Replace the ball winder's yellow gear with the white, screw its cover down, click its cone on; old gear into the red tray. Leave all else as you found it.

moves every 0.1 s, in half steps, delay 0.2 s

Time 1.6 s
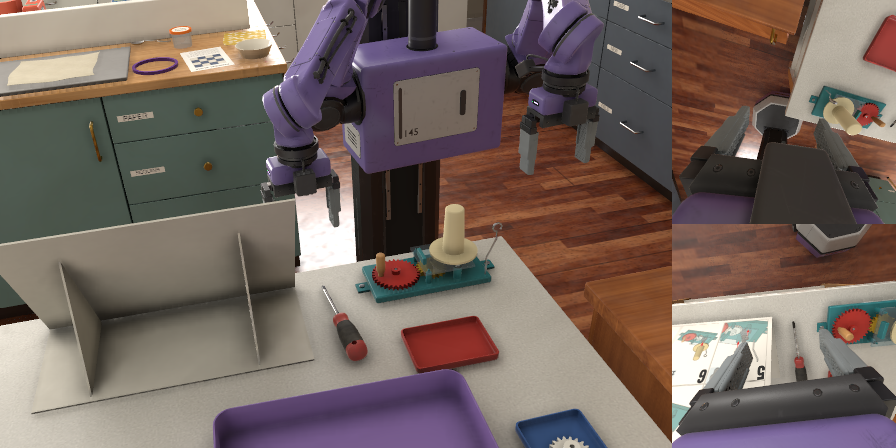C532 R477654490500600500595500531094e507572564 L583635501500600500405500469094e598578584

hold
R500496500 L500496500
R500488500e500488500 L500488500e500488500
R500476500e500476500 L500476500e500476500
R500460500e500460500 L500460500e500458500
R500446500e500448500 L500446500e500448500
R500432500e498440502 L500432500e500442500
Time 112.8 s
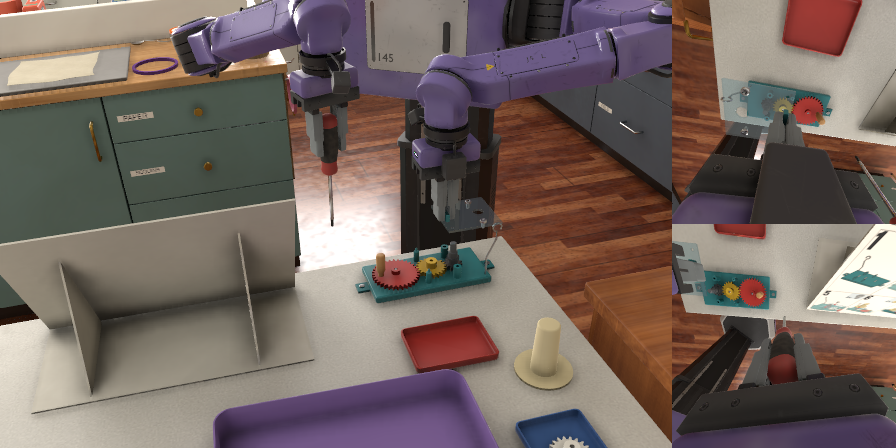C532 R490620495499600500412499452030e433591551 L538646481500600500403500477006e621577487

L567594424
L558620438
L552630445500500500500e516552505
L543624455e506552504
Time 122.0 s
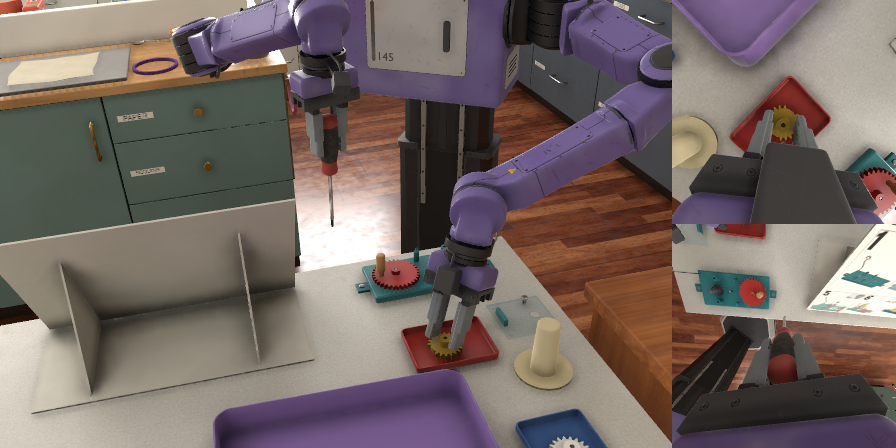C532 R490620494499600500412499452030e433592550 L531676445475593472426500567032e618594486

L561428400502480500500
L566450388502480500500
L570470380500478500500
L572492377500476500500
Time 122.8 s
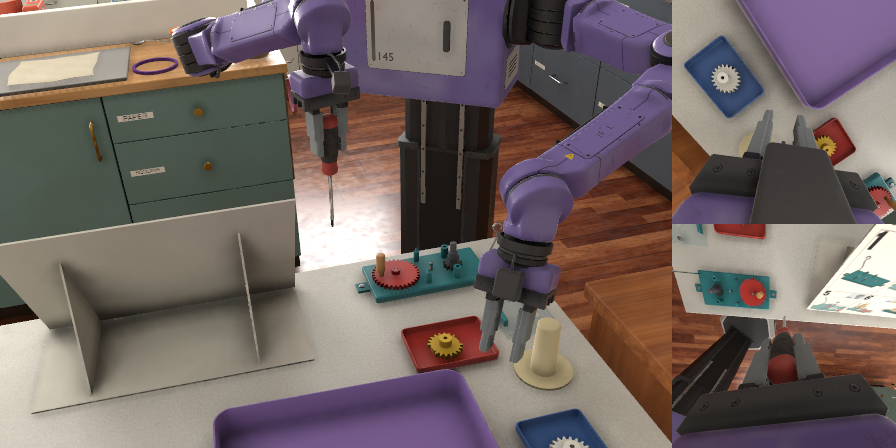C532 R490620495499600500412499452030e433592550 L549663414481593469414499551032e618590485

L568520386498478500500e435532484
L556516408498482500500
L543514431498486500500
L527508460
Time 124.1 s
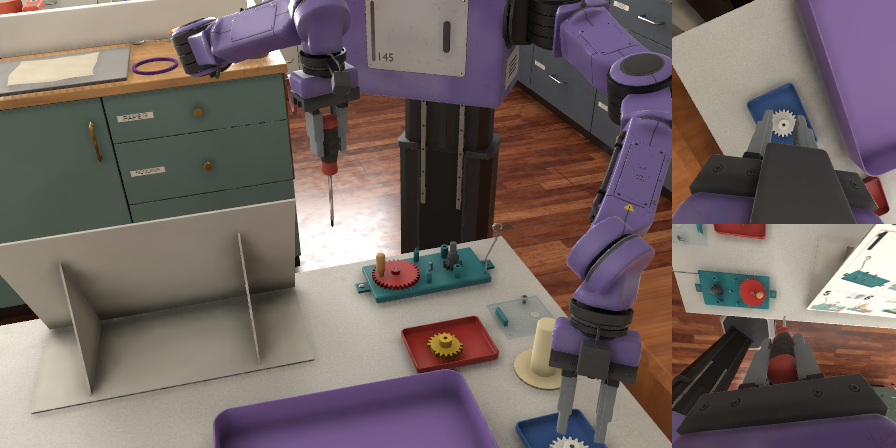C532 R490620495499600500412499452030e433592550 L564668389487593465406500534032e606597482

L502554506
L500546502
L500532502
hold
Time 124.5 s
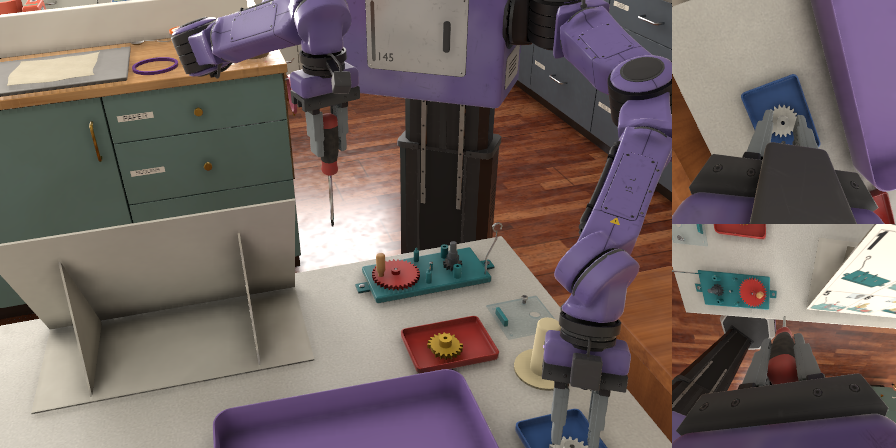C532 R490620495499600500412499452030e433592550 L564677391489593464404500529032e605599483

L500506500
L500502500500500500469
hold
hold
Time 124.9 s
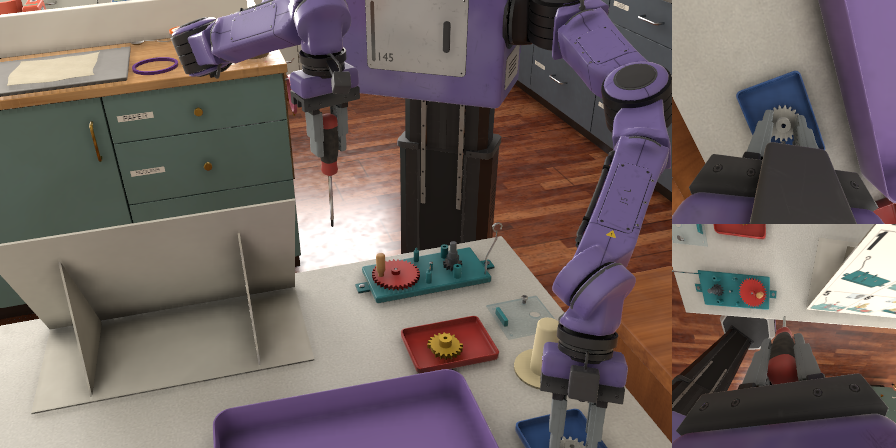C532 R490620495499600500412499452030e433592550 L564680391489593464404500529032e604600483

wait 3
L500478500
L500456504
L495432520500498500500e544464501
L487424541500496500500
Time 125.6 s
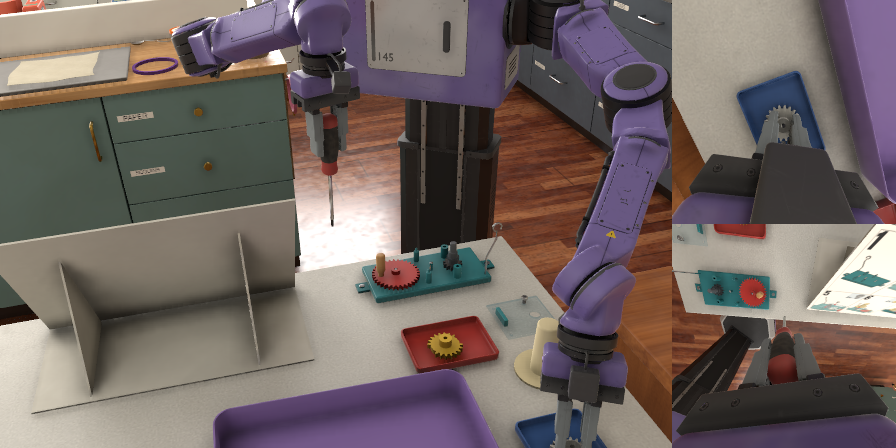C532 R490620495499600500412499452030e433592550 L564679391489593464404500529019e605599483

L477426575502494500500
L469430600502492500500
L462438622502490500500
L459442630502488500500e567460524
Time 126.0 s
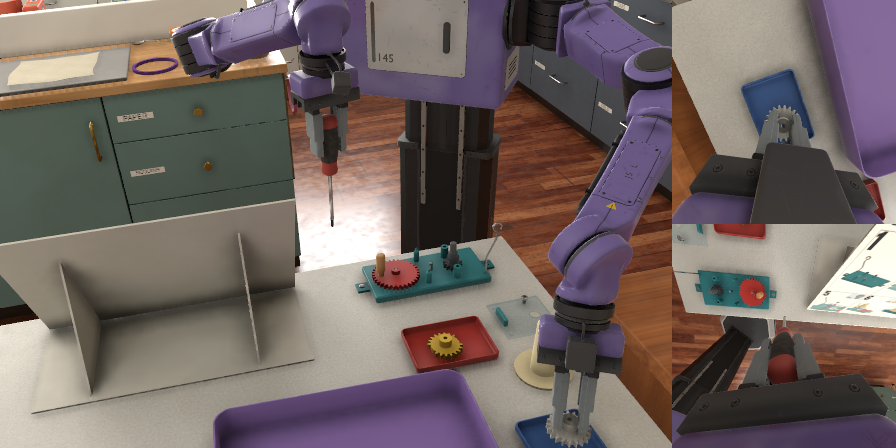C532 R490620495499600500412499452030e433592550 L562668398490592463404500527019e615592484

L459448636502488500500
L459456638502488498500
L457468639502488498500
L454480641502488498500
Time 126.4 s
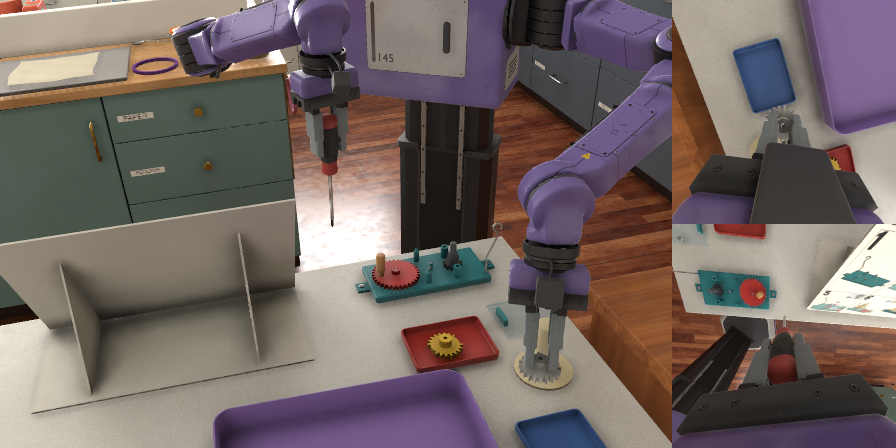C532 R490620495499600500412499452030e433592550 L556659417492593463402500521019e625586488

L454492641502488500500e508490505
L454500643500488500500e498494500
L454508643500488500500e490494495
L454510643500488500500e475494488
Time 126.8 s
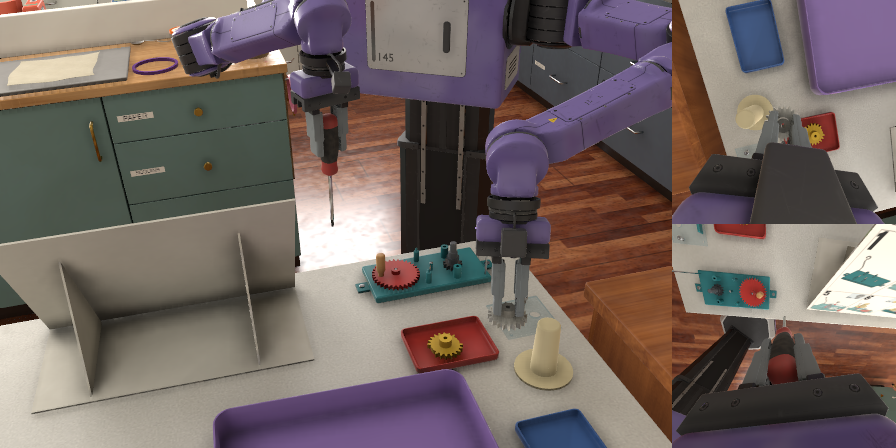C532 R490620495499600500412499452030e433592550 L549656438494593463401500515019e627583489

L454512643502488500500e461492483
L454512643502486500500e451492479
L454514643500486500500e435488476
L456512643500488500500e424490475
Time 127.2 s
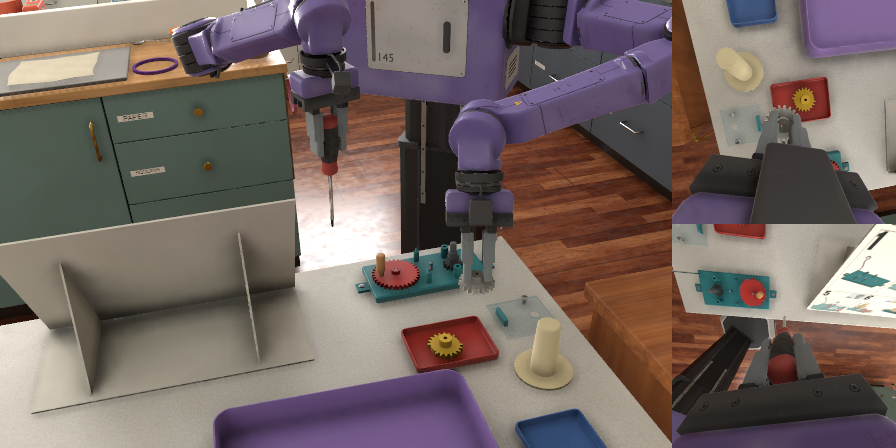C532 R490620495499600500412499452030e433592550 L542657459497593463400500509019e623582487

L457514639500488500500e410488474
L461516632500490500500e407490476
L469532606500490500500e411506480
L477548577
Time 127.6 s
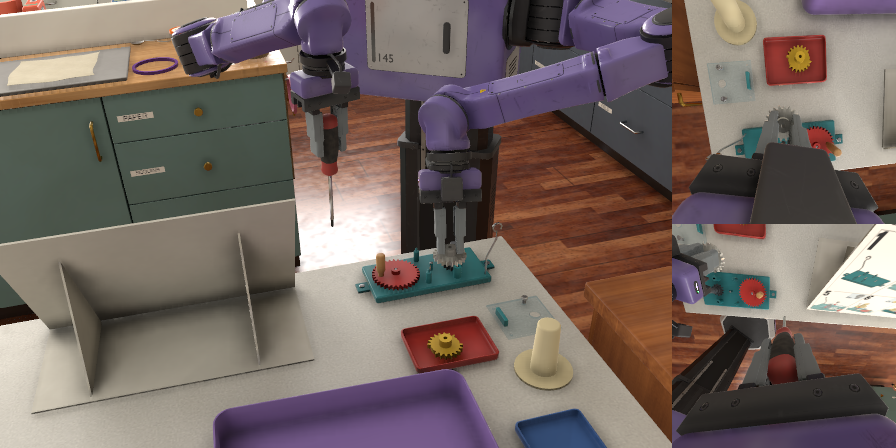C532 R490620495499600500412499452030e433592550 L535659481499593462400500502019e610580483

L487560543
L495560522
L499544508
hold
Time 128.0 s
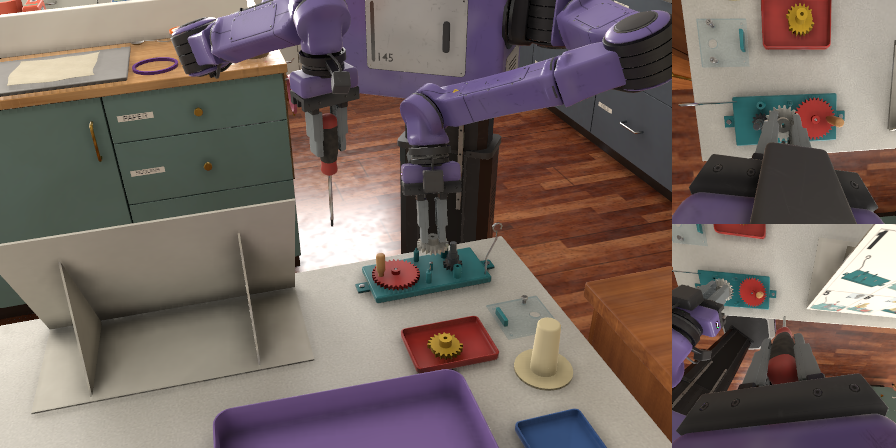C532 R490620495499600500412499452030e433592550 L531666493501592462400500498019e600583481

hold
hold
hold
hold
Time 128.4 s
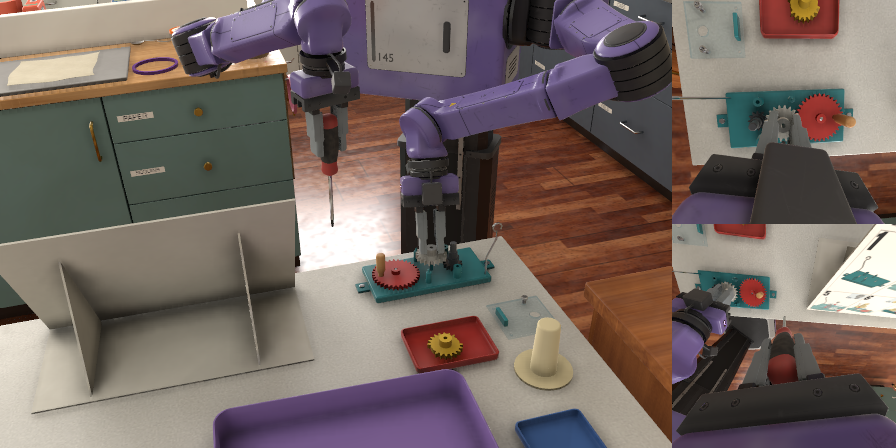C532 R490620495499600500412499452030e433592550 L531671493501593462400500498019e600585481

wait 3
L498502500
L498506500
L500510500
L500514500
L500514500
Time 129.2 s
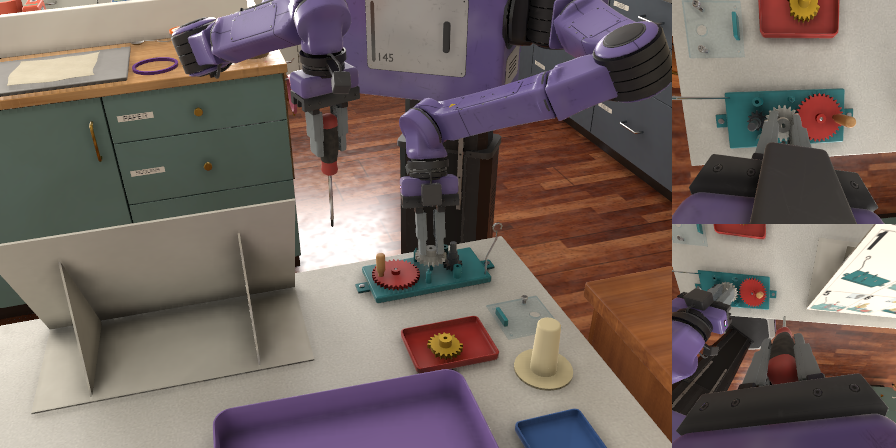C532 R490620495499600500412499452030e433592550 L531671493501593462400500498019e599585481

L500514500
L500514500
L500514500e502512498
L500516500e504514500
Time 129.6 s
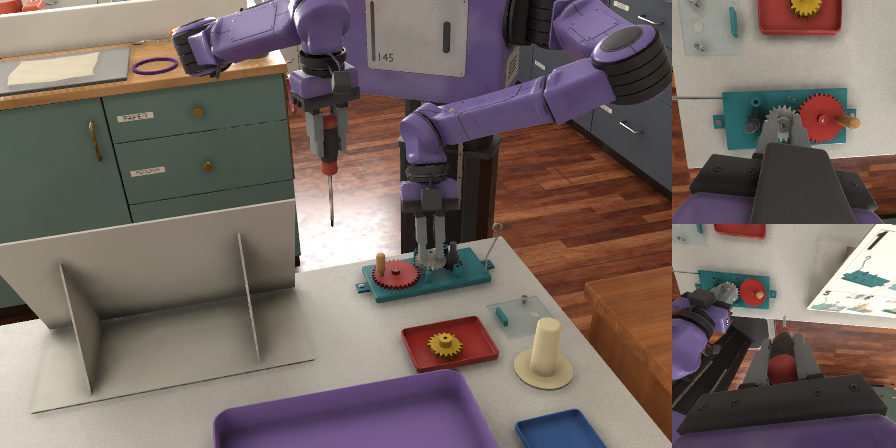C532 R490620495499600500412499452030e433592550 L531673493501593462400500498019e599586481

L500516500e504518500
L500514502e498510500
L500514502e498510500
L500512502
